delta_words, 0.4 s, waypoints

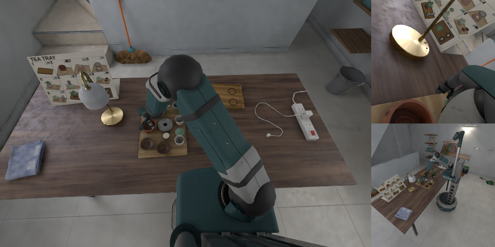R -219 763 460, 0 100 0, -67 0 74, 72, tips 15 -12 123, 16 106 124, 6 44 76. Base. Head 0 60. Camera 848, 0 87 50, 100 0 0

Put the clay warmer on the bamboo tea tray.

R right 1 down 16 near 1 open 1t500500500i500500500m500500499 B500500500
